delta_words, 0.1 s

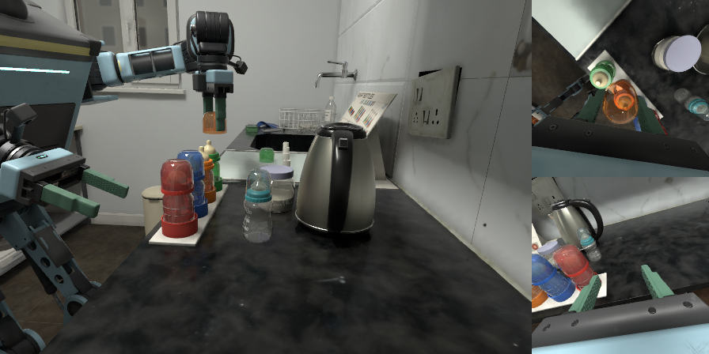R -237 171 457, 93 35 -8, -9 0 -100, 72. L -119 92 767, 1 100 -1, 54 -1 -84, 56. Base. Camera 276, 1 27 96, 100 -3 0

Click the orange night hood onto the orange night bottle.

L left 20 down 3 near 31 tipaway 0 close 11 B500500500
